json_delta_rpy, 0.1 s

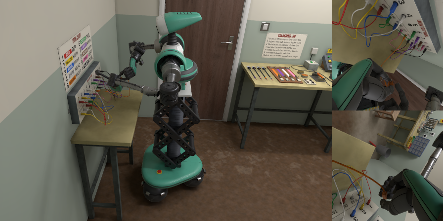R 338 168 1107, 81 38 -45, -55 76 -34, 11, tips 15 28 124, 15 65 125, 7 44 74, -10 41 66, -22 39 59. L 352 188 1103, -20 -98 3, -37 10 92, 0, tips 15 -36 124, 16 -58 126, 7 -45 63, -10 -43 55, -22 -41 51. Base. Camera 35 1625 1768, 1 -85 -52, -100 -3 4

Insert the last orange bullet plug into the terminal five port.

{"right": {"grip": 0.09, "thumb": {"thumb_x": -0.2, "thumb_y": 2.9, "thumb_z": 0.0}, "index": {"index_x": 0.4, "index_y": -2.6, "index_z": 0.0}}}
